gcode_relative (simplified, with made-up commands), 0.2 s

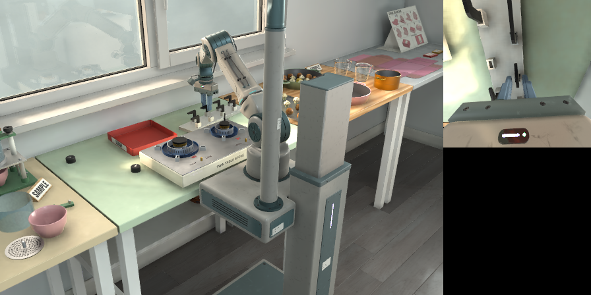R 650 -245 58, -1 0 -100, 99 12 -1, 22. Base. Camera -801 1013 795, 66 -61 -44, -69 -73 -1

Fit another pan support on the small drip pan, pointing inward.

G91 G1 X-0.1 Y0.4 Z0.1 A0.5 B0.0 C0.0 S0.0
